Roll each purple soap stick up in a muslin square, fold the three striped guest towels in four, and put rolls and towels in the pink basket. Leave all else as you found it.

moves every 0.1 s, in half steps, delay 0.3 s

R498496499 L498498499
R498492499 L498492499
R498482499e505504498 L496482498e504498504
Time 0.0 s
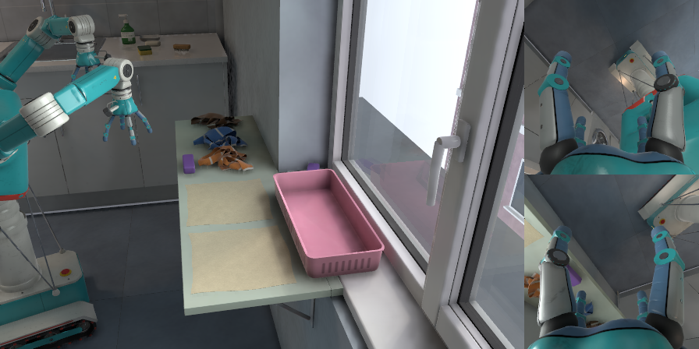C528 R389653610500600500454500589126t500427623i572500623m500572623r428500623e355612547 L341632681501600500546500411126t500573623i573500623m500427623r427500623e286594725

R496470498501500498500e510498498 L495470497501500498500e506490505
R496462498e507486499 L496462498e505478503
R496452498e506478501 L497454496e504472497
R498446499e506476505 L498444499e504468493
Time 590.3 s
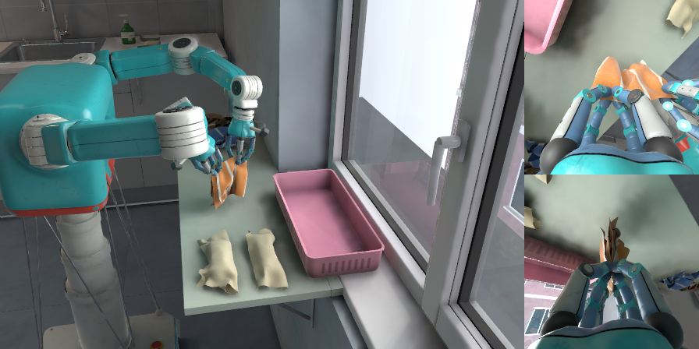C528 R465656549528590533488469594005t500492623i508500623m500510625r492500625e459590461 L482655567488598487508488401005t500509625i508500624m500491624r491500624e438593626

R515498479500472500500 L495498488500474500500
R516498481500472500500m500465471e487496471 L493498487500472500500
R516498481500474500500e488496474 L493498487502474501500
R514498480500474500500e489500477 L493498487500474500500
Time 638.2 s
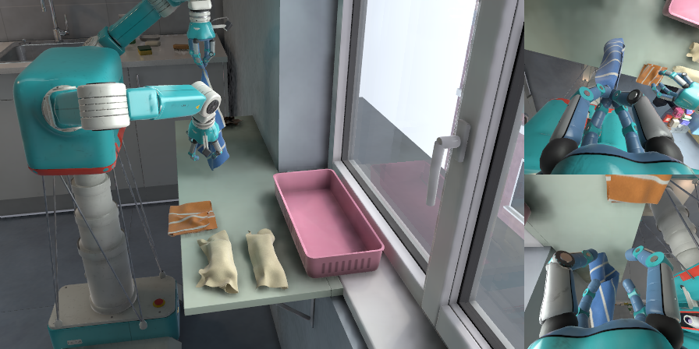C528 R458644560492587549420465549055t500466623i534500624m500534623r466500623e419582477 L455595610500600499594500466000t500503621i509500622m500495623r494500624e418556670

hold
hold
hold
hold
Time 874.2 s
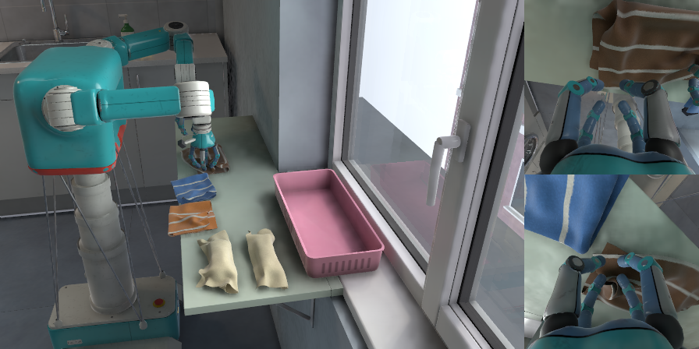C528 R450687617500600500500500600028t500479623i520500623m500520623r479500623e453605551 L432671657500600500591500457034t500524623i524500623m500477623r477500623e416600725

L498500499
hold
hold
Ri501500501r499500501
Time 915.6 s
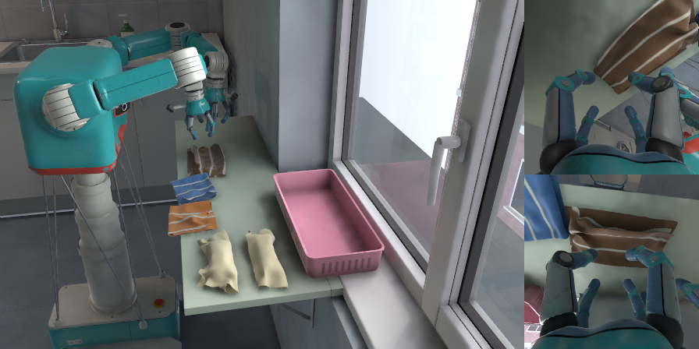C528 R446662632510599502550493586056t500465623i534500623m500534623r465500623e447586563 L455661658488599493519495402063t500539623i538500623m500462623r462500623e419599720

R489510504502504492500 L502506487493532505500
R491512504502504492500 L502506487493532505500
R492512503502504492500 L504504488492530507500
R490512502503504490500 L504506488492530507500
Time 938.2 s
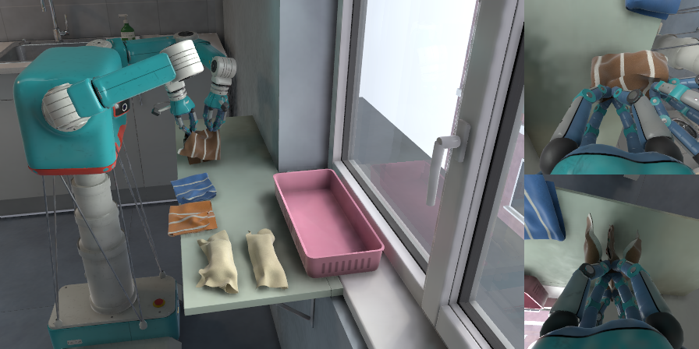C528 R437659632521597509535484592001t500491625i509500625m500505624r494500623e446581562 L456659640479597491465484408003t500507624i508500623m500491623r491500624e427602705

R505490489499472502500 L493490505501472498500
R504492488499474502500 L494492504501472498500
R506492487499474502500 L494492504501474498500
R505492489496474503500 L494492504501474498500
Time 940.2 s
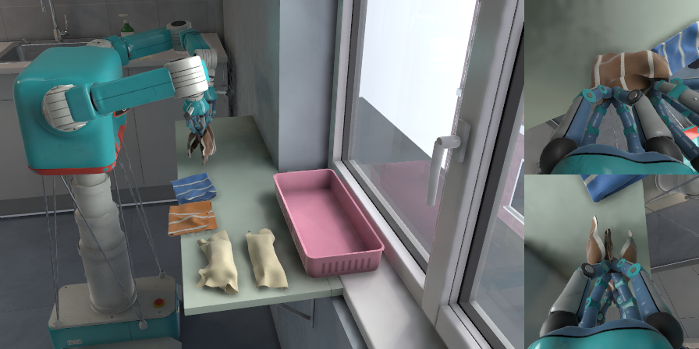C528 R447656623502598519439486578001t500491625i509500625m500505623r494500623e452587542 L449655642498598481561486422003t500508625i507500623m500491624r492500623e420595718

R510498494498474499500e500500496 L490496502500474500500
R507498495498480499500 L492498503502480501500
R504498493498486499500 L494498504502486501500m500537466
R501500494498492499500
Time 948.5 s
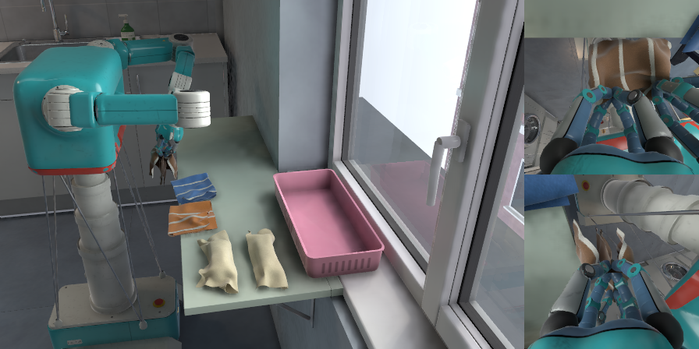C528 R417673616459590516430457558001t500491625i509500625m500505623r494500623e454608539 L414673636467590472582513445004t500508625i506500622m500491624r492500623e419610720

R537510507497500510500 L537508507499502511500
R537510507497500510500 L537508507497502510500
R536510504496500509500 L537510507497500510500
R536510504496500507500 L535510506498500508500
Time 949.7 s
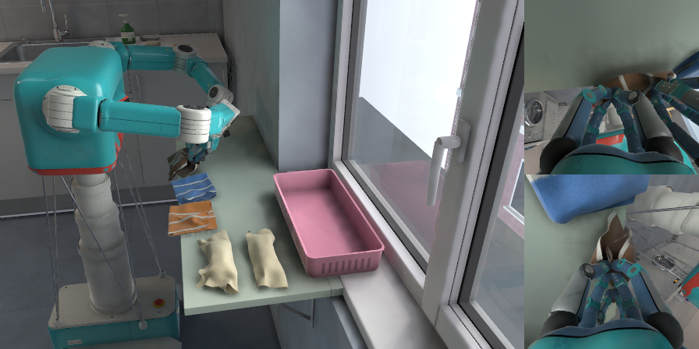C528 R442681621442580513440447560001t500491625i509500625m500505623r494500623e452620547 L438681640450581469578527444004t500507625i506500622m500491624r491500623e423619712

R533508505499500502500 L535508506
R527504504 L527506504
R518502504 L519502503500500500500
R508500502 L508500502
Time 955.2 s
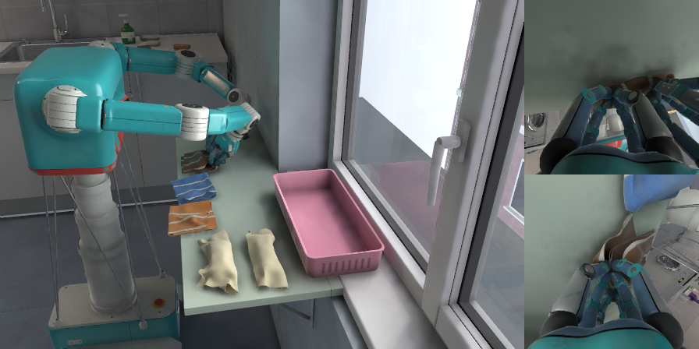C528 R457686625446583513437449559000t500491625i509500625m500505623r494500623e449621558 L454685644454583469580523444004t500507625i506500622m500491624r491500623e426621706

hold
hold
hold
hold
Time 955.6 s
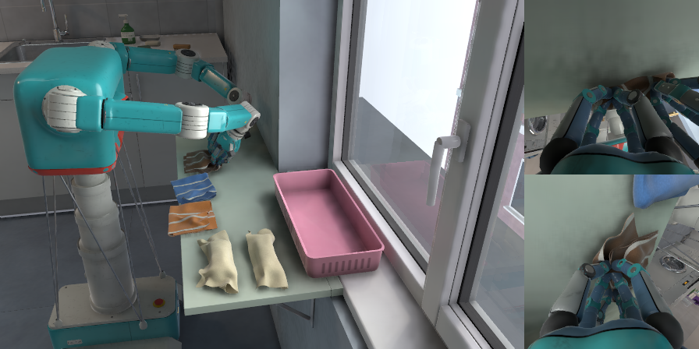C528 R458686625448584514436451559001t500491625i509500625m500505623r494500623e449621558 L455685644455584470580522444003t500507625i506500622m500491624r491500623e426621706

hold
Rt500531476m500465466r536500466 L499498502499500497500i466500470m500537467r536500467
R501496498t500521484i472500476m500475478r526500478 L499496502t500480485i476500481m500527478r527500479
R501496498501500498500t500500494i495500492m500500494r501500494 L499496502t500501495i499500495m500504493r503500494
R500494496t500485498i514500498m500518499r483500499 L500494504t500515498i517500501m500486499r485500499
R500494496499500497500t500483499i517500499m500522501r479500500 L500494504501500498500t500518499i520500501m500483499r482500500
R500494496t500483500i518500500m500523502r477500502 L500492504t500520501i521500503m500482501r480500502
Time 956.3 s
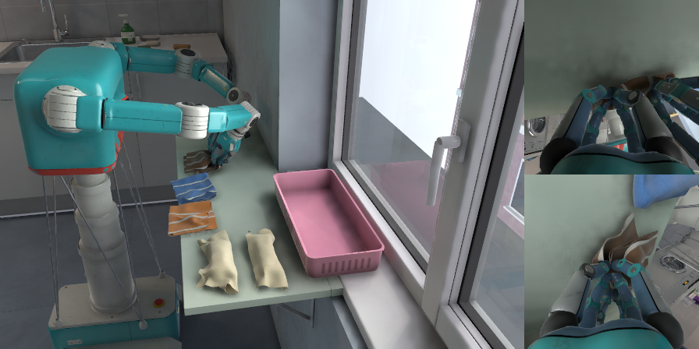C528 R459686625448584514436451559001t500491625i510500624m500505623r494500623e449621558 L455685645456585469580521444004t500508624i507500622m500490624r491500623e426620706

R499492497501500498500t500493501i510500501m500512502r488500502 L499492502501500498500t500509501i511500501m500490501r490500501
R501492498i503500501m500503501r497500501 L499494502t500502501i503500501m500497501r497500501
R501494498501500498500t500501500i498500500m500498500r502500500 L498494504501500498500t500498500i499500500r501500500
R499494497t500510497i486500495m500485495r515500495 L498494504
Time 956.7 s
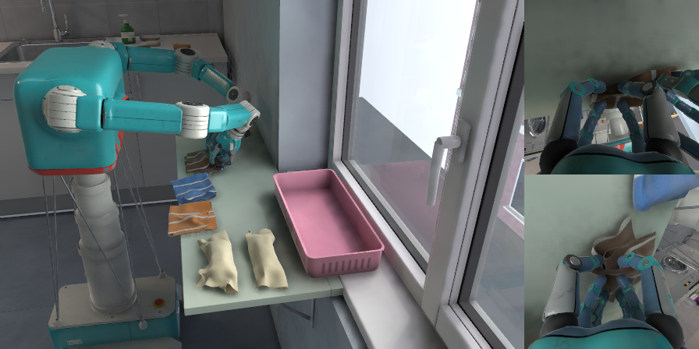C528 R459685624450585514435452559039t500473623i525500622m500525623r474500623e450620556 L456685646457585470580521444038t500526623i525500623m500475623r474500623e425620707

R500494496t500517493i476500489m500476489r524500489 L499494502m500501500
R502494496501500498500t500514494i480500491m500480491r520500491 L499494502499500497500
R501494498t500493503i509500504m500509504r491500504 L499494502
R498494499 L499496502
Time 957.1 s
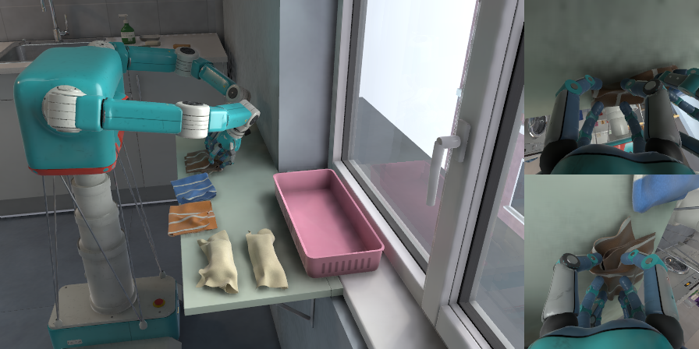C528 R459684624450586514435452559030t500478622i521500621m500521621r479500621e450620555 L456684646458586470580520444039t500526623i526500623m500474623r474500623e425619708

Rt500488505r483500507 L499496502
hold
hold
hold
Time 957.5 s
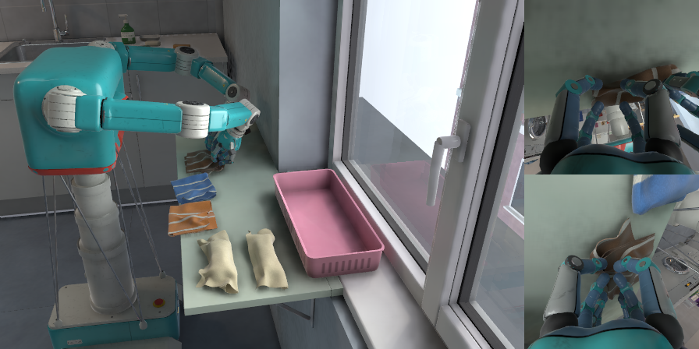C528 R460684623451586515434452559030t500477623i520500622m500520622r480500622e451619555 L456683647459586470581519444038t500526623i526500623m500474623r474500623e425619709

Rm500501500
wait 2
R501486498498498495500 L499488502503502495500
R504472496497498487500 L504472506507502490500
R504456491498500481500 L503456513510502485500
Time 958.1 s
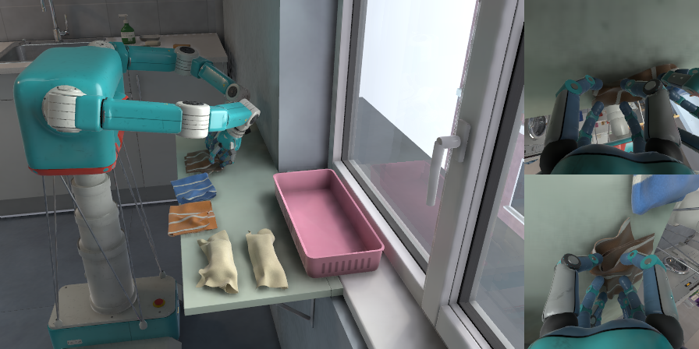C528 R460684623451586515434452559038t500474623i525500623m500525623r474500623e451619555 L456683647459586470581519444038t500526623i526500623m500474623r474500623e425619709

R504446487496500476500 L501444516511502479500
R495444484495508475500e510436467 L496442522512502477500
R479448483492518476500 L486446529512502477500
R471452481492522476500 L480448530510502476500
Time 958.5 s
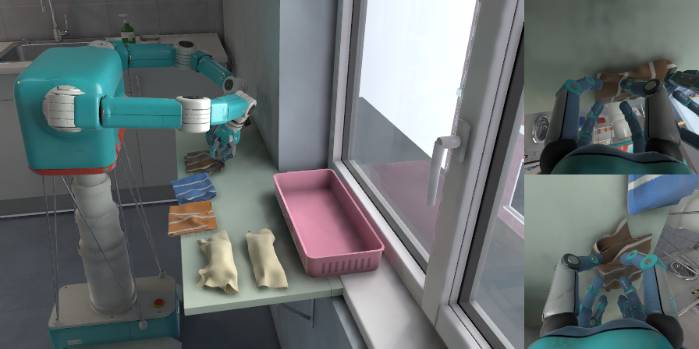C528 R462676621463592512428463559038t500474623i525500623m500526623r474500623e453611550 L457675649469592476582513444038t500526623i526500623m500474623r474500623e424611712

R469454482493522479500 L479450530509502478500
R469454482493524479500 L478450531511502479500
R469456482496524478500 L479450530512502477500
R472462484496520482500 L481458524508500479500
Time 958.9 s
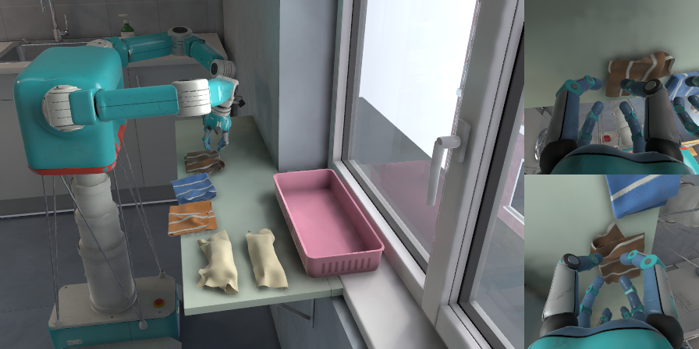C528 R457665618482598511433480571038t500474623i525500623m500526623r474500623e453597542 L454664656486598484582503443038t500526623i526500623m500474623r474500623e418600721

R479472489496514487500e491458496 L487470518506500487500
R489484495497508492500 L493484510504500493500
L496492503
hold
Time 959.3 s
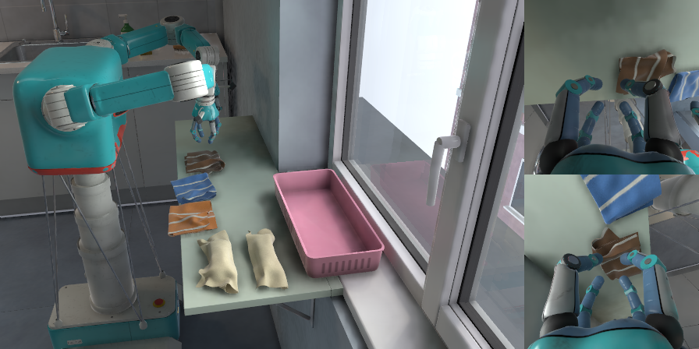C528 R451657615498600509442491581038t500474623i525500623m500526623r474500623e451585540 L451655662501600491582494443038t500526623i526500623m500474623r474500623e412592727

hold
hold
hold
R498502499503496499500t500505500i495500500m500494500r505500500 L496504494497502501500t500507500i506500500m500494500r494500500
R498508499504494500500 L496512487496500500500t500511500i511500500m500489500r490500500
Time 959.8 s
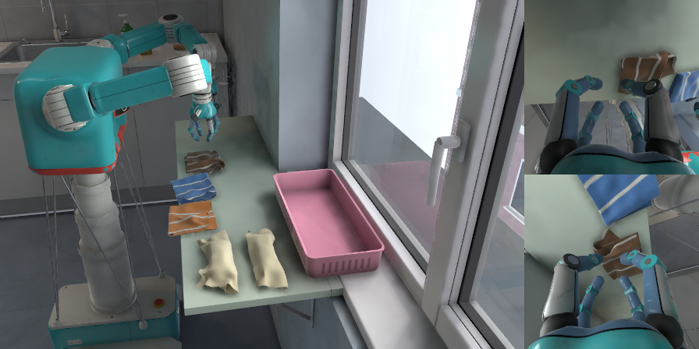C528 R451657614499600509443492582038t500474623i525500623m500526623r474500623e451584540 L451655662502600492582493443038t500526623i526500623m500474623r474500623e412592728

R499514497507490499500t500505500i495500500r505500500 L495518479494500499500i510500500m500490500r490500500
R500518496510488498500t500505500i495500500m500494500r505500500 L493524474492500498500
R498520495510486498500t500505500i495500500m500494500r505500500 L493526474490500497500
R497520496510486498500t500505500i495500500m500494500r505500500 L493524474489500499500
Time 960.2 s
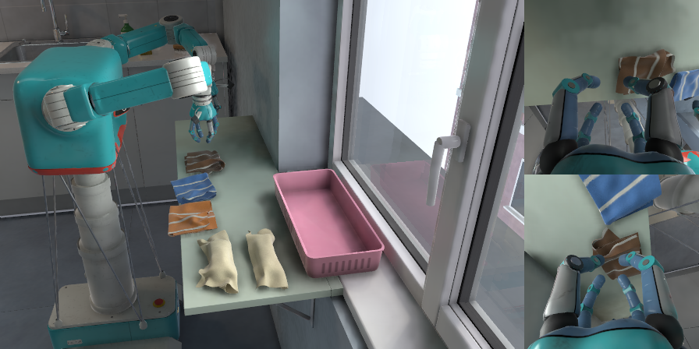C528 R451659614499599512439490579028t500479623i521500623m500521623r478500623e451586538 L450657659502599488582492443055t500535623i534500623m500466623r466500623e413594727

R499520497510488498500t500505500i494500500m500494500r506500500 L494524472489500499500
R499520497510488498500t500505500i494500500m500494500r506500500 L492524471490500497500e508514493
R500522496511486501500t500505500i494500500m500494500r506500500 L491524473490500497500
R499520497511486501500t500505500i494500500m500494500r506500500e502520483 L494524472490500497500
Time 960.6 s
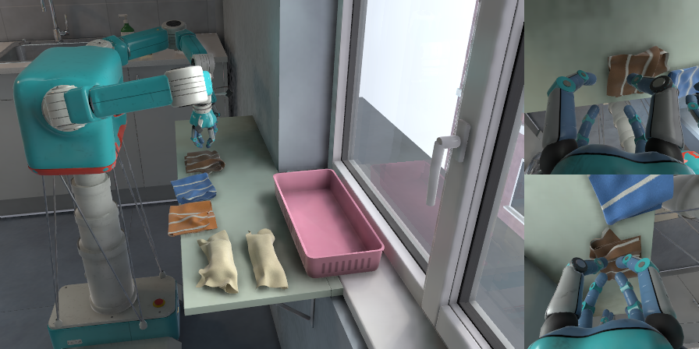C528 R451664614498598520432485571017t500485623i516500623m500515624r484500623e452591534 L449664653503598481581486444060t500536623i537500623m500463623r463500623e414599726

R499520497510488498500t500505500i494500500m500493500r506500500e501514485 L494526472489500499500
R497520496510488498500t500505500i494500499m500493499r506500499 L493526474490500497500
R497522496512486499500t500505500i494500499m500494499r506500499 L493526474490500497500
R499520497510488498500m500496498 L494526477490498497500
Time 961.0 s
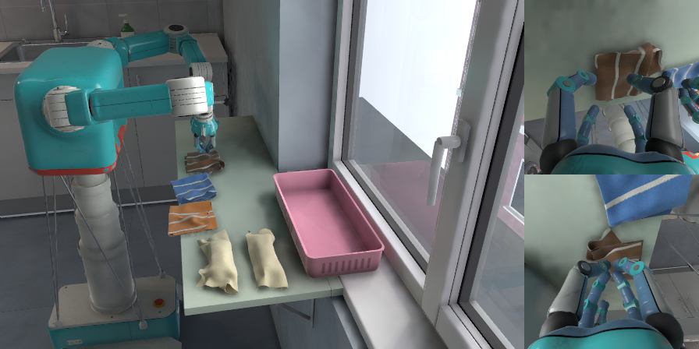C528 R452669613496596527425480563004t500491623i510500624m500509624r490500624e453595530 L448670647504596473581481445060t500536623i537500623m500463623r463500623e416602725

R499522497507492499500t500505497i492500496m500491495r508500496 L496528482492498498500
R498524499t500505497i491500496m500490496r509500496 L495532488
R500526500t500505497m500491496 L498534495
R500526500500500500500m500491496 L498534499
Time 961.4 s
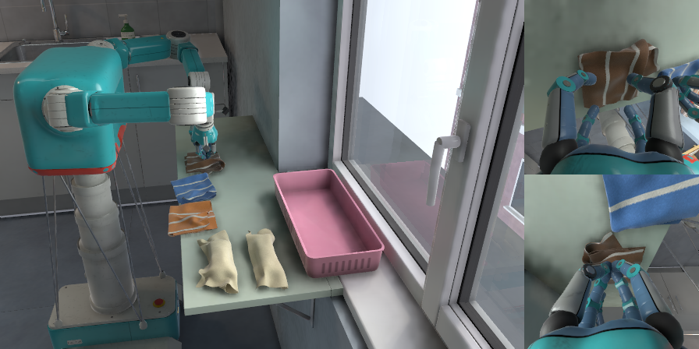C528 R451675613494594533419476554000t500493624i508500625m500507624r492500624e453601526 L447676642506594467581476447060t500536623i537500623m500463623r463500623e416608724

R498520499 L497528501
R498512499 L498518499
R498506499 L498508499
hold
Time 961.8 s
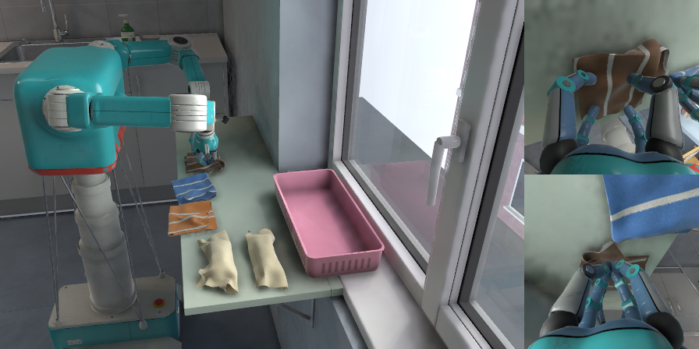C528 R452680613494594534419476554000t500493624i507500625m500506625r492500624e453605527 L447684641506594467581476447060t500536623i537500623m500463623r463500623e417613723

hold
hold
R498502499m500492495r507500495
R497508501r507500495
R499514502i492500496r507500496
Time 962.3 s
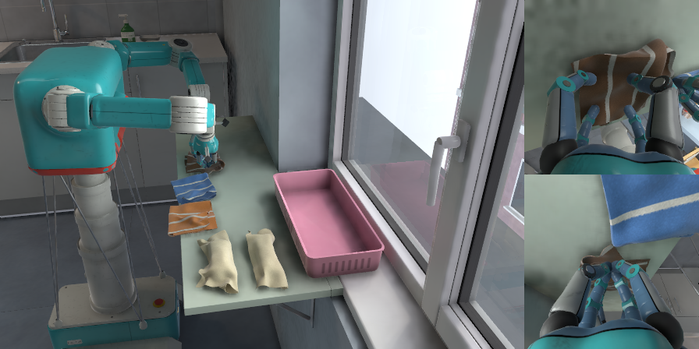C528 R452682613494594534419476554000t500493624i507500625m500506625r492500624e453605527 L447686641506594467581476447060t500536623i537500623m500464623r463500623e417614723

R500518500
R498520499i493500496
R498518499
R498514499
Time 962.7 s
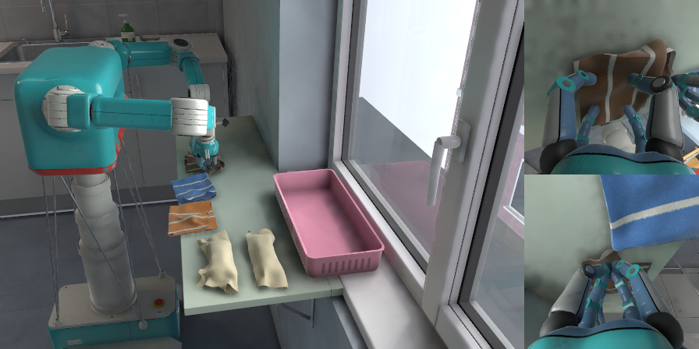C528 R452685613494594534419476554000t500493624i507500625m500506624r492500624e453608528 L447686641506594467581476447060t500536623i537500623m500464623r463500623e417614723

R498508499t500514491i479500486m500477487r520500487
R498502499t500523483i467500472m500465473r532500473
Rt500526479i463500465m500460464r537500465
Rr536500466
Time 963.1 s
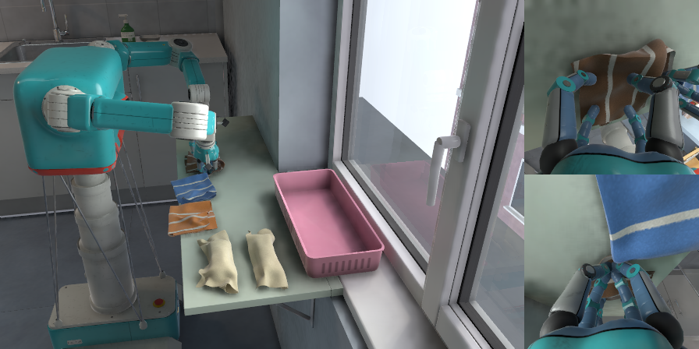C528 R452689613494594534419476554000t500494623i507500624m500506624r493500624e453610528 L447686641506594467581476447060t500536623i537500623m500464623r463500623e417614723

Rm500461463
hold
R494498499
R489498499
R483498498e500496500
R479498496e500494500
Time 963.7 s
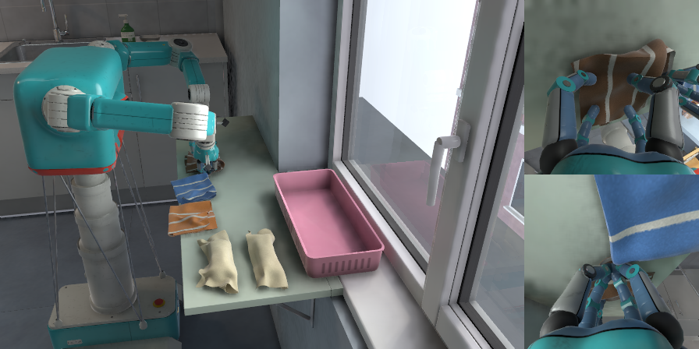C528 R451689613494594534419476554000t500495622i506500623m500504625r494500623e453610528 L447686641506594467581476447060t500536623i537500623m500464623r463500623e417614723

R478500496e500496500
R477500497m500461463
R477498497
R477498497
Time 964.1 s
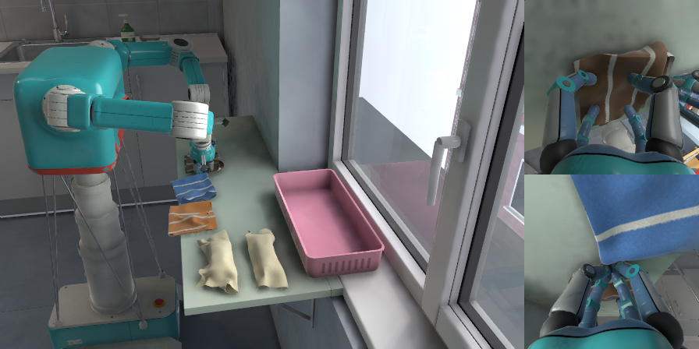C528 R447689612494594534419476554000t500495622i506500623m500504625r494500623e453609528 L447686641506594467581476447060t500536623i537500623m500464623r463500623e417614723

R479498498
R477500497
R476500499
R478498500
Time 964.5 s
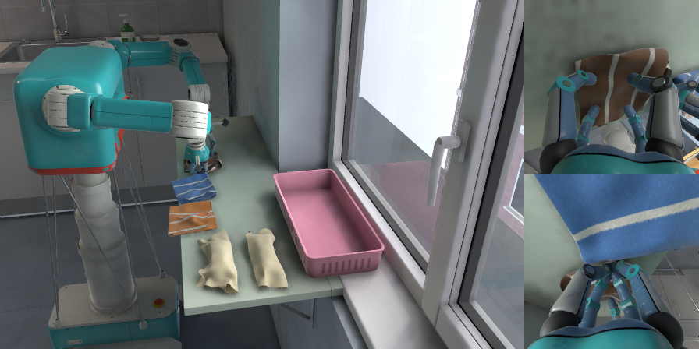C528 R443689612494594534419476554000t500495622i506500623m500504625r494500623e453609528 L447686641506594467581476447060t500536623i537500623m500464623r463500623e417614723

R482498500
R487500498
hold
hold
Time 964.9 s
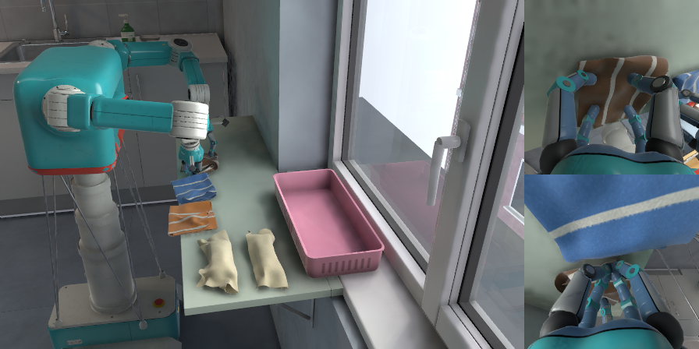C528 R438689611494594534419476554000t500495622i506500623m500504625r494500623e453609528 L447686641506594467581476447060t500536623i537500623m500464623r463500623e417614723

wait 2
L500500500
L500502500
L498502499
hold
L497502501
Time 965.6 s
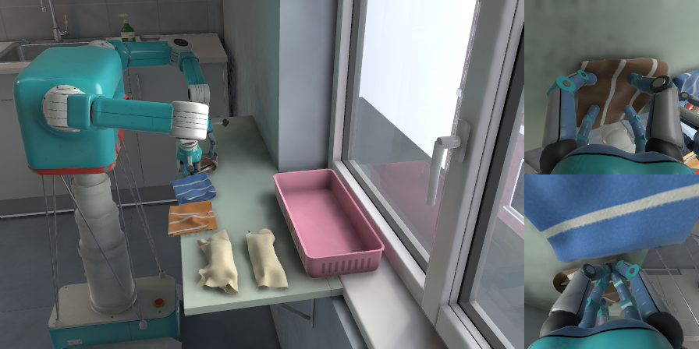C528 R438689611494594534419476554000t500495622i506500623m500504625r494500623e453610528 L447686641506594467581476447060t500536623i536500623m500464623r463500623e417614723

hold
Lm500499500
Li502500501
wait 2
L498500499500498500500
L501500498500494500500
L501500498500492500500
L501500498499490502500i503500500m500499500
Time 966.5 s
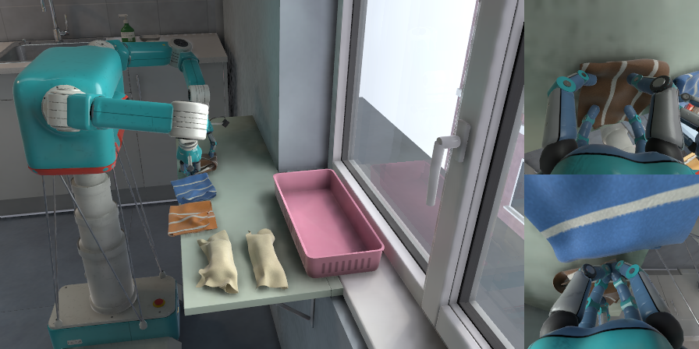C528 R438689611494594534419476554000t500495622i506500623m500504625r494500623e453610528 L447686641507594467581476447060t500536623i536500623m500464623r463500623e417614723

L501500498499488502500m500499500
L502502496500488500500
L500500496500488500500i504500501
L499500497498488499500
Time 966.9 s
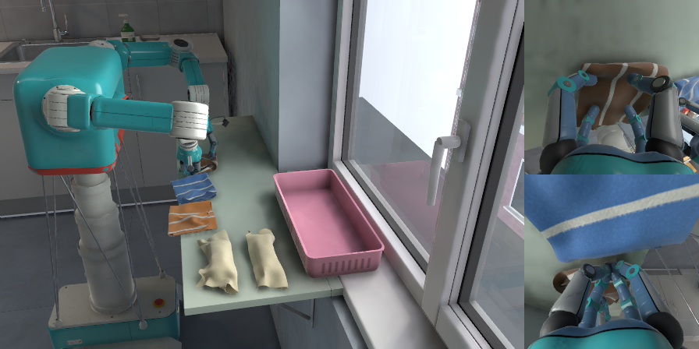C528 R438689611494594534419476554000t500495622i506500623m500504625r494500623e453610528 L448686641508594467585476454060t500536623i536500623m500463623r463500623e417615722

L501500498498488499500
L501500498500488500500
L502502496500490500500
L501500498500494500500i504500501
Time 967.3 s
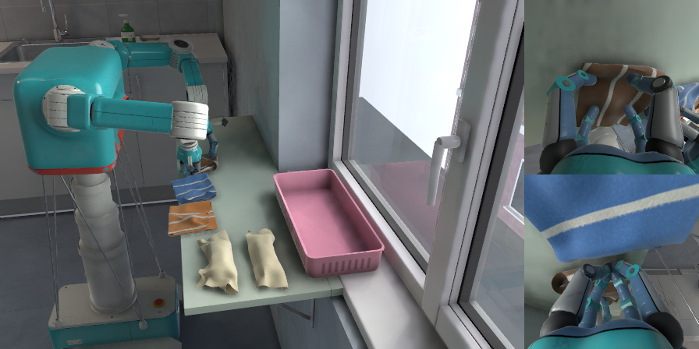C528 R438689611494594534419476554000t500495622i506500623m500504625r494500623e453610528 L448686641512594468589476462061t500536623i536500623m500463623r463500623e417615722

L498500499m500500501
hold
hold
hold
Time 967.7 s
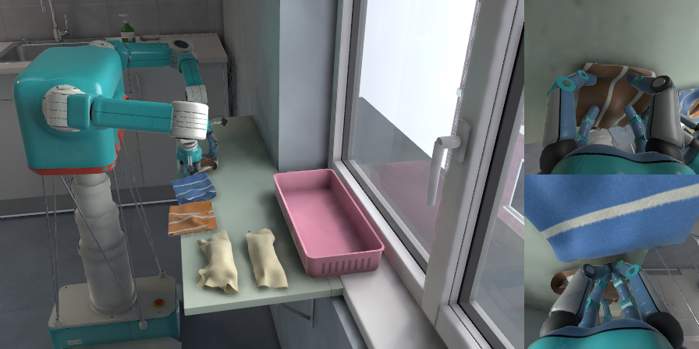C528 R438689611494594534419476554000t500495622i506500623m500504625r494500623e453610528 L448686640514594469591476466061t500536623i536500623m500463623r463500623e417616722

R498488499 L500490500
R498474499 L500478500i504500501
R502460501 L501462503500500500500i502500500m500501500
R503454499498498499500 L501454507502502501500i498500499
R506454501494500499500 L504454515505506503500
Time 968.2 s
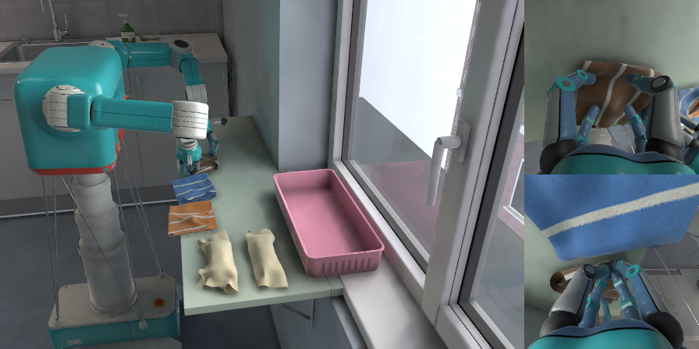C528 R438686611494594534419476554000t500495622i506500623m500504625r494500623e453608527 L449684640513594469591476466061t500536623i539500624m500463624r463500623e417615722

R509458504490500497500m500463462 L509458522510512503500
R509458504488500496500 L512458526510514503500
R509458504487500498500 L511460528512512504500i499500500
R511458505487500498500t500520485i470500475m500469472r530500476 L510460530512512504500
